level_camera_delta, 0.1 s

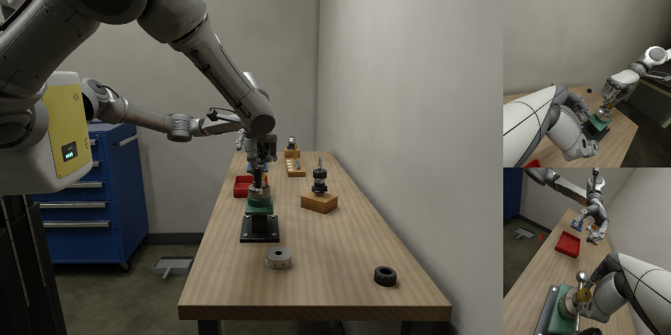R 10 251 814, 0 100 0, 34 0 94, 13, tips 15 30 134, 16 72 136, 7 47 80, -11 44 71. L -17 222 998, -40 57 -71, -87 0 49, 45, tips 14 -20 134, 25 -81 135, 6 -81 135, -11 -43 71. Camera 413, -1 28 96, 100 3 0

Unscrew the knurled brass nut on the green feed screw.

R500500500500500500487t501516495i502482494m500500496r500500497 L500500500500500500501t500500500i500500500m500500500r500500501
